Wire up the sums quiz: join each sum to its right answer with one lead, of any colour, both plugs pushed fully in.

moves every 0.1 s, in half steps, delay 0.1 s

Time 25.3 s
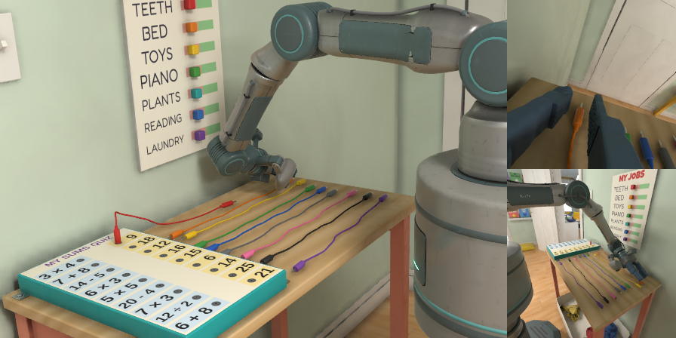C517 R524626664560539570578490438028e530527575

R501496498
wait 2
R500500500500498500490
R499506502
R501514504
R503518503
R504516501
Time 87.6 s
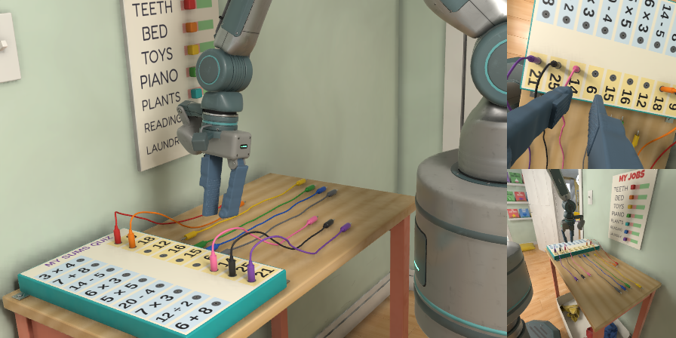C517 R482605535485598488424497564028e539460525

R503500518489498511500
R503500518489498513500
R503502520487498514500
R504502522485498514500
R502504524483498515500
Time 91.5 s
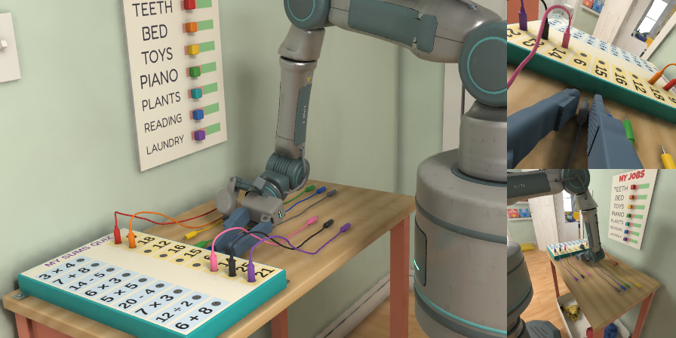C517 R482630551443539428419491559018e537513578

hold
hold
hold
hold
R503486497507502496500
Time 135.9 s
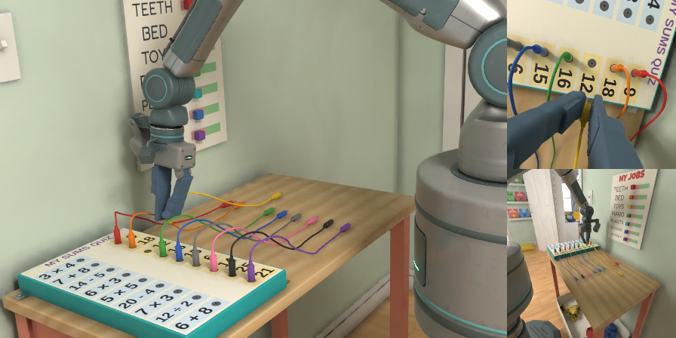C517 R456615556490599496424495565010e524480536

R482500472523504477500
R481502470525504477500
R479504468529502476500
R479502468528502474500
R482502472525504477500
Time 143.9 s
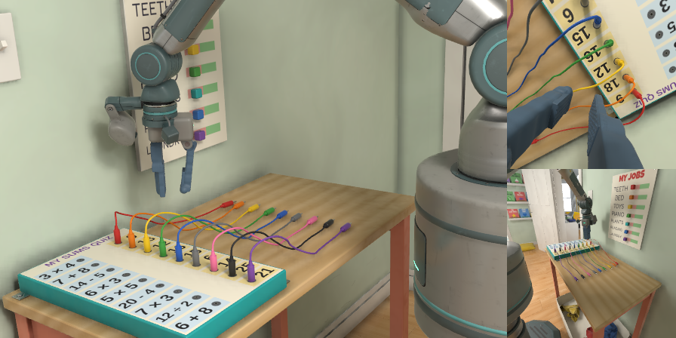C517 R458603561497600505401498490028e527474533

R525496522483466498500
R525498522482466496500
R525498522482464495500
R527498522484462494500
R529496523484462494500
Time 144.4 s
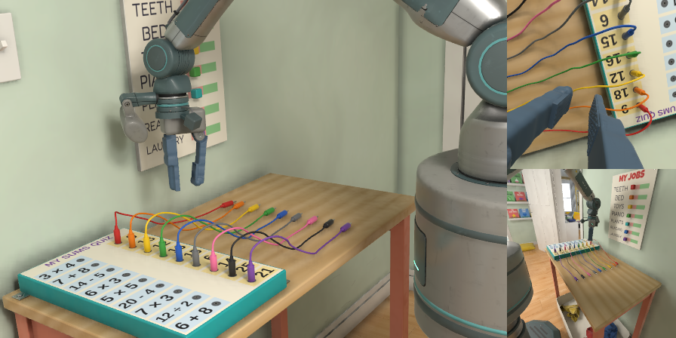C517 R464603567501599489408497461028e529477541

R533496522485464492500
R534498520485464490500
R534498518485464490500
R536500517486464487500
R538500517488462487500
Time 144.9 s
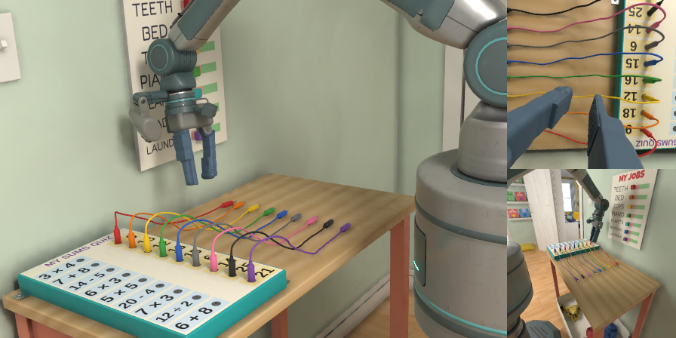C517 R472603573514596478426495433028e529482548

R541500514488462487500
R543500513488464487500
R545502513489464484500
R545502513491464484500
R545504513493464483500
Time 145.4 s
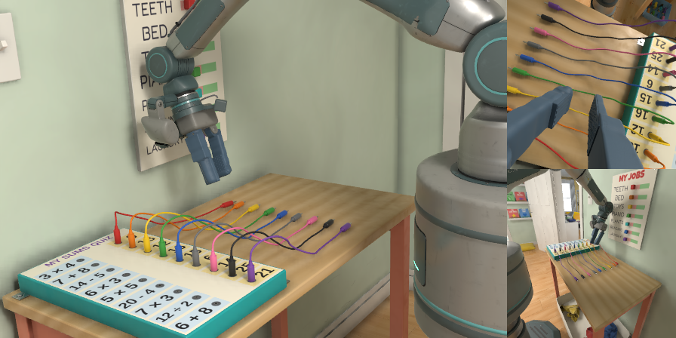C517 R483603578535590475453494412028e526490552

R545504513493462483500
R543506515493462483500
R540508516495464483500
R536508519497464482500
R531508523497464482500
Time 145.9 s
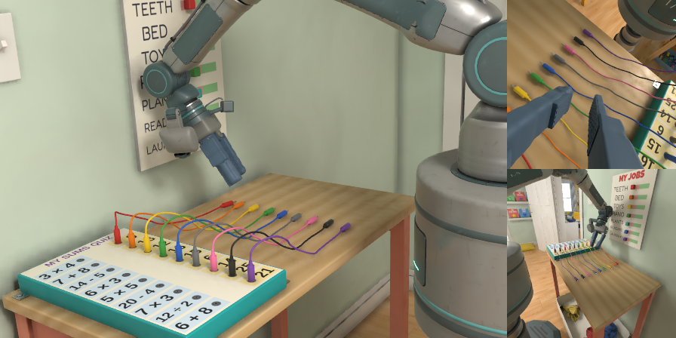C517 R493606583555582485483493402028e523495552

R526510526499462482500
R519510530501462481500
R513510534501464481500
R510512537502464483500
R509514539504462482500
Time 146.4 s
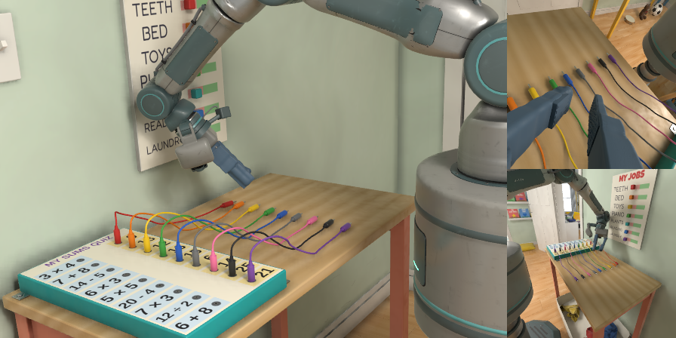C517 R498608590568573503512493401028e520501551

R505514540505462482500
R503514541505462482500
R501514541508464483500
R503516541508464485500
R504518538508462485500
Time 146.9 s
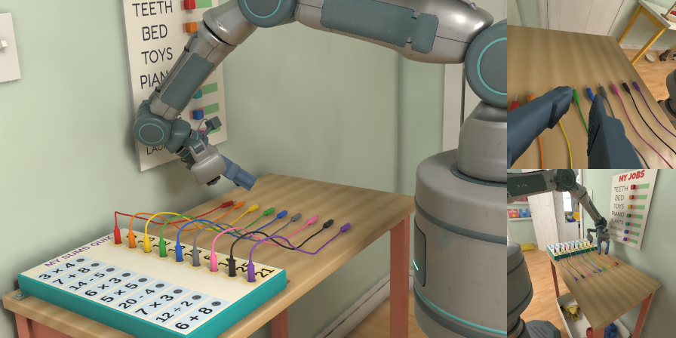C517 R499613601574561529542491410028e515510549

R506518536510462485500
R505518534510462485500
R506520531513462486500
R508522529513464486500
R506522523511468489500
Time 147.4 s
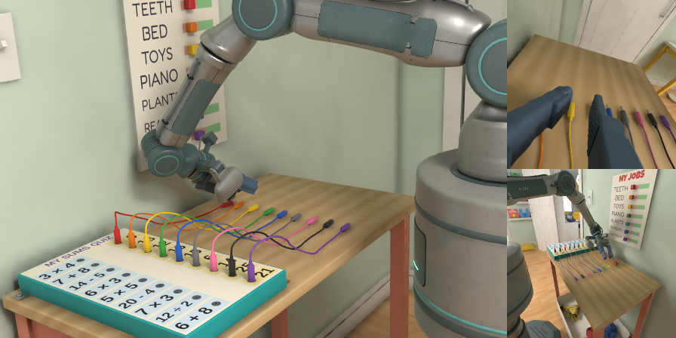C517 R500618611567548557568491428028e513514547

R505522519508474492500
R507522517507482496500
R506524515504490499500
R506514509502496499500
hold
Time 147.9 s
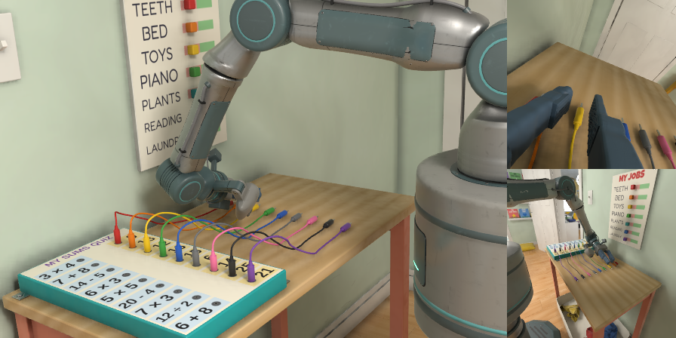C517 R501625617556539573581490442028e512520547

hold
R501498498
R501498498500500500490
R502502499
R502506499
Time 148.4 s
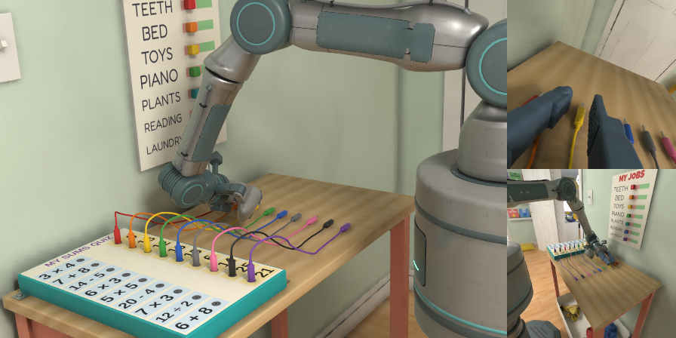C517 R501626617556539573581490443028e512520547

R502514501500502500500
R503518503
R505516503
R504512499
R501504498
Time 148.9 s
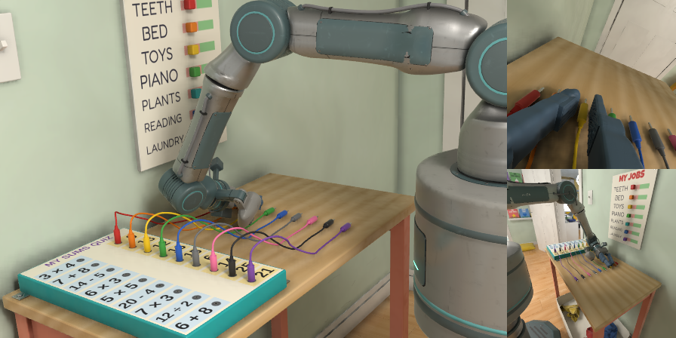C517 R502630617557539572581490442018e512524548

hold
hold
R501500498500500500482
hold
hold
hold
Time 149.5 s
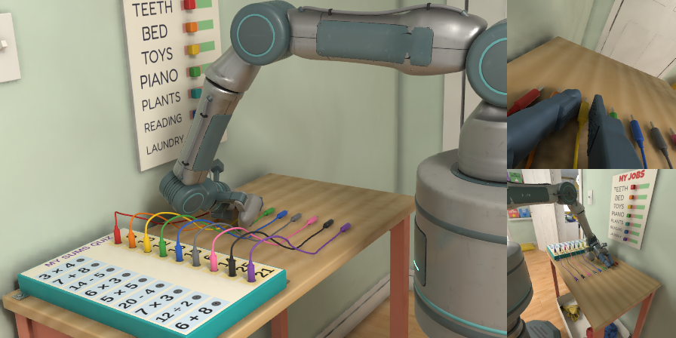C517 R502630618557539573581490442011e512525548

hold
hold
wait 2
R499478488497504503500
R496456476493512506500
R494434469489522511500
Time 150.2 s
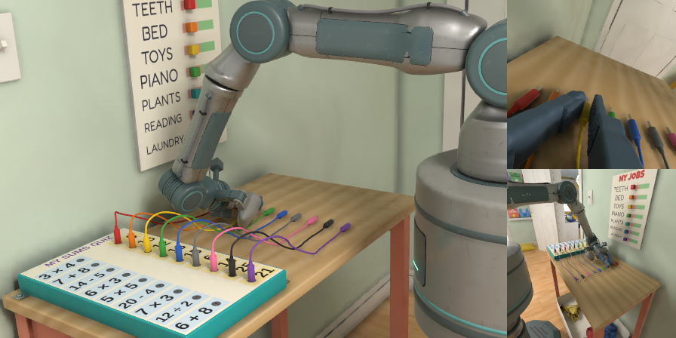C517 R501628616558540571580490441010e512524548

R494430464485530514500
R494428464484534517500
R494428462484536517500
R494428462486536518500
R491430461486536518500
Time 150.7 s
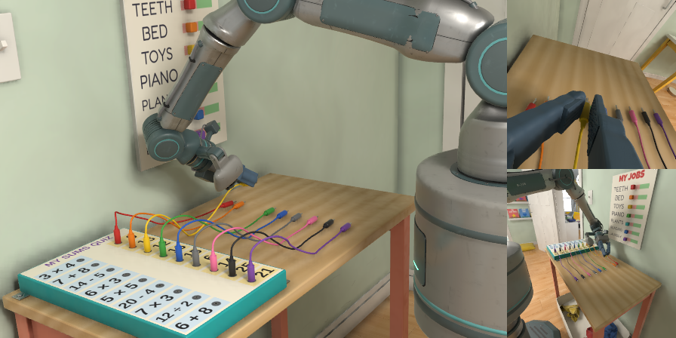C517 R500611608567556548563491423010e515507547

R491430459489536520500
R490434455489536520500
R486436448491536521500
R484442442491534521500
R480450435494534522500
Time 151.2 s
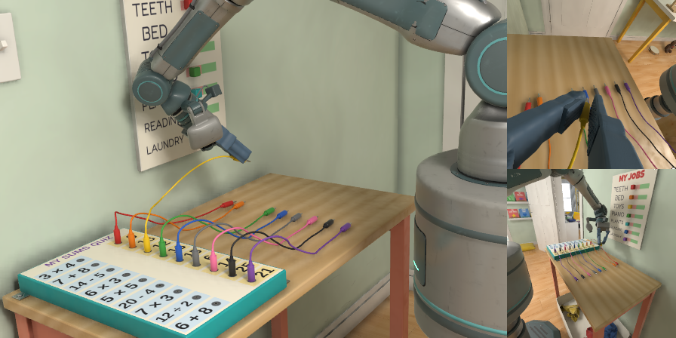C517 R496595596567572521537493408010e521493547

R479460429494536522500
R475468424494536522500
R475474422496534522500
R472480421498534523500
R472484419500534523500
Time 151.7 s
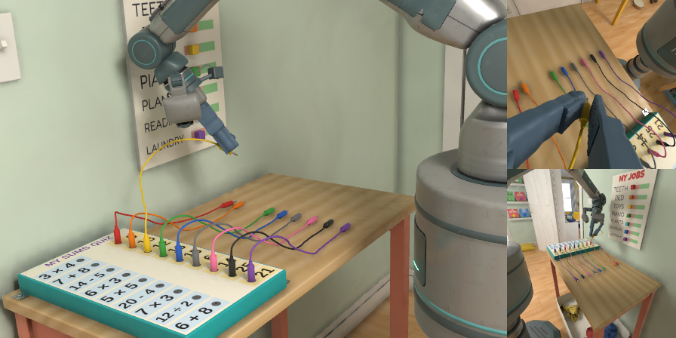C517 R490586578554584500510494401010e527481543

R468488420501534525500
R466490420501536525500
R462490421502536524500
R458492422504534522500
R455496425506534523500
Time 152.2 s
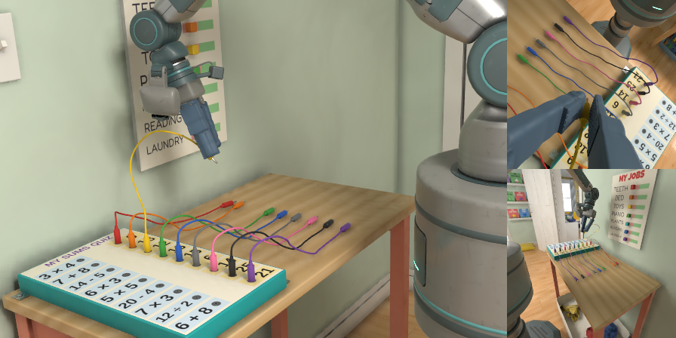C517 R481584558533593488480495402010e532470535

R451500428508534523500
R450502431508534523500
R447502434510534522500
R443506435510534520500
R440506438512532520500
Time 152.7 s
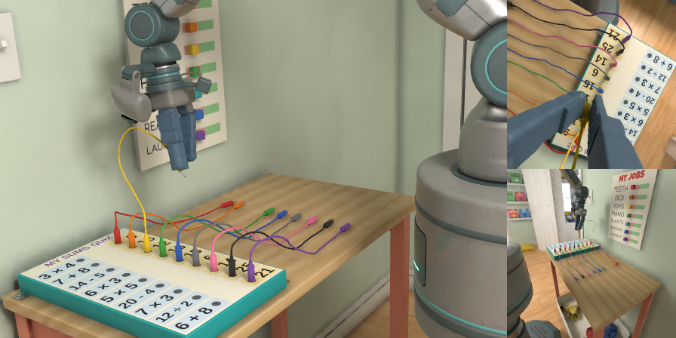C517 R467585540511599489452496412010e534464526

R437510445513532519500
R433510452515534519500
R432514463515532519500
R428516472515532517500
R429518484517530516500
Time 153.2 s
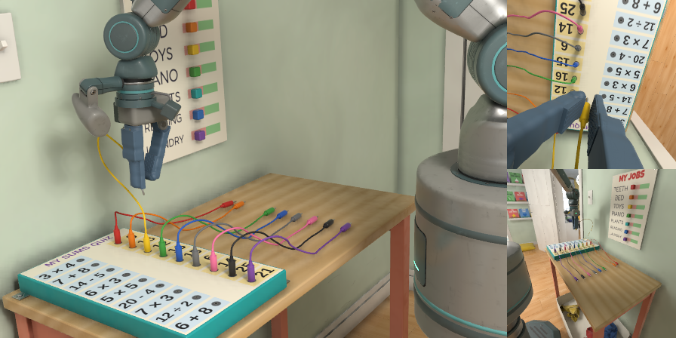C517 R448589527493600502428497431010e529467515

R428520495516530514500
R428522503518530514500
R428524511518530512500
R429528515520530511500
R431534521522532511500
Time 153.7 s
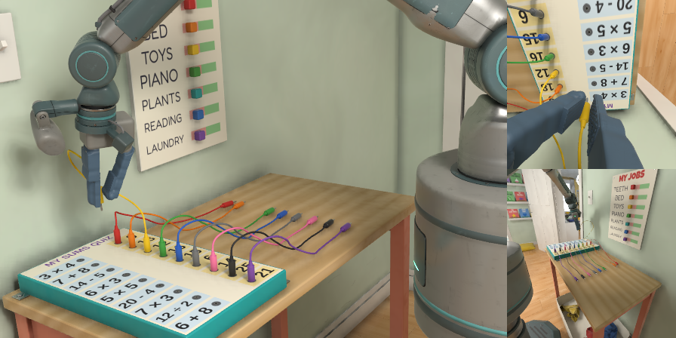C517 R431595527486597518414497450010e521476510

R436548526524532510500
R446562529523530508500
R469570529516522506500
R490568524
R502554516
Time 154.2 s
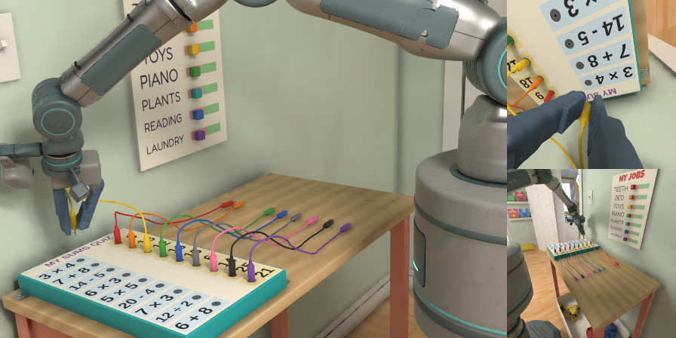C517 R417610533487592537404498472010e508498507

R503538510
R503520503
hold
hold
hold
R502510501
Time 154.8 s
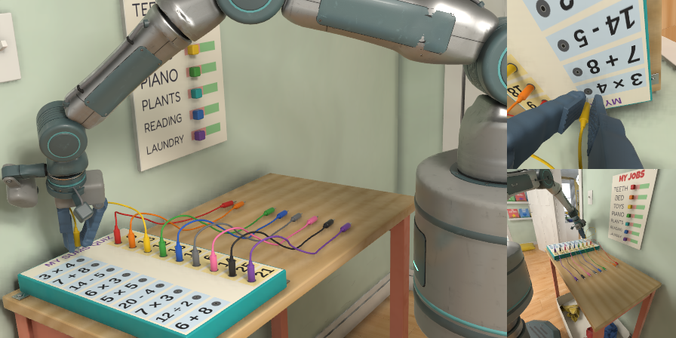C517 R417617535487592537404498471010e506504507

R503520503
R503522503
R501510502
R502510499
R502510499
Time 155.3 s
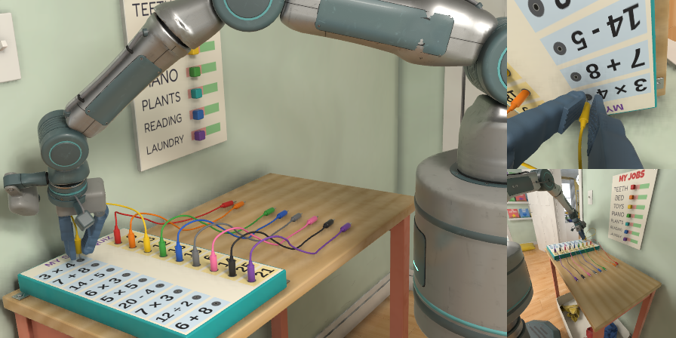C517 R417621535487592537404498471010e505507508

R502508501
hold
hold
hold
R502508499
R501514498499500502500
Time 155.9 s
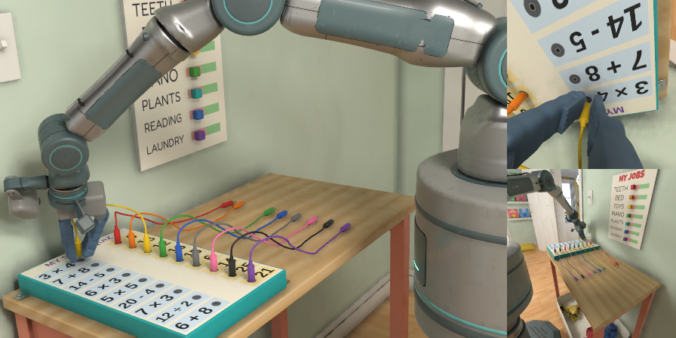C517 R417622535487592538404498471010e505508508

hold
hold
R501504498
R501502498498500501510
R501502498498500501507
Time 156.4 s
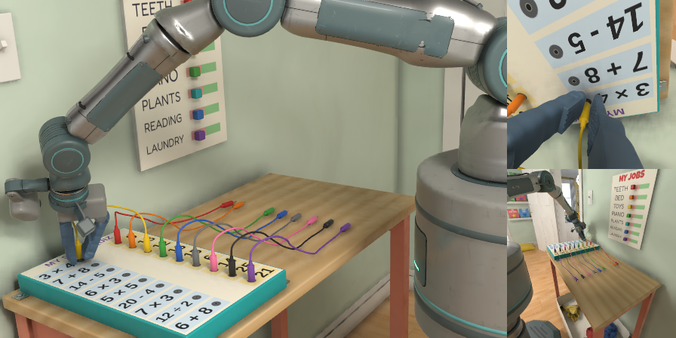C517 R417623535486591538404497472010e505509507

R502500499
hold
R501496504500500500500
R496488518508500498500
R492482533514500498500
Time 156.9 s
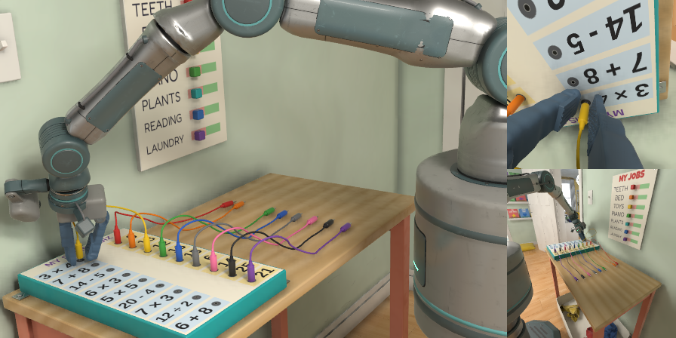C517 R417624535486592538404498472017e505509508

R496484530
R499490519
R502492508502500499500
hold
hold
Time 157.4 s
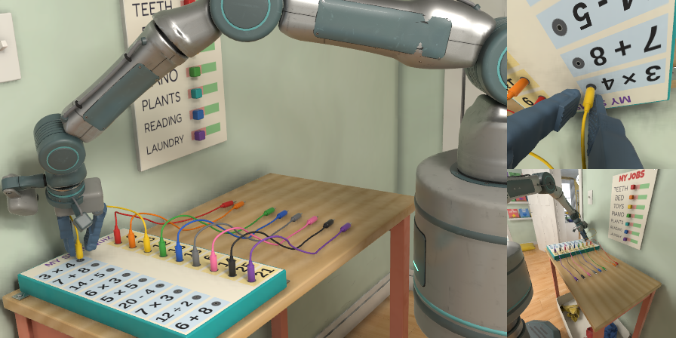C517 R416621540488589543404500472017e504510508

R502498501500500500483
hold
hold
hold
hold
hold
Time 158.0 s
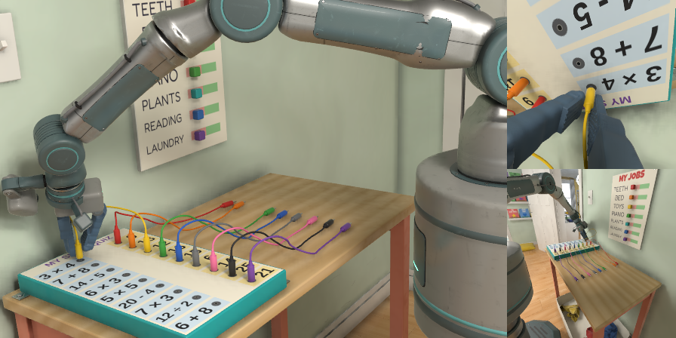C517 R416621540488589544404501472011e504510508

hold
R502504499
R502512499
R502520499
R502526501
R502526501
hold
